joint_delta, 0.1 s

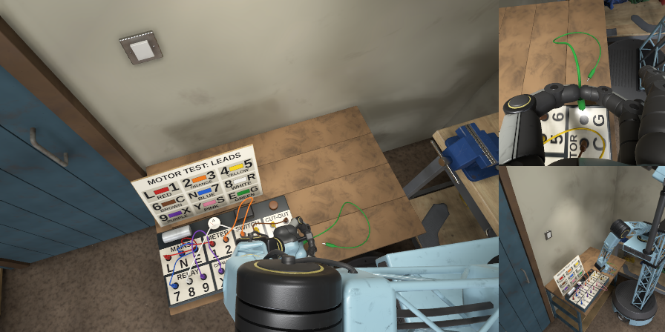R joints -87 64 -19 114 -7 43 -104, 289 321 159, 17 -68 -71, -99 -11 -13, 0, tips 0 -14 158, 30 95 176, 0 6 162, -30 102 174. Torso joints 673. Camera 108 483 1172, 42 0 -91, -14 -99 -6

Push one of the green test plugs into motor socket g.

R496532505465505514509500t500505497i500500500m500491494r500506496 T501
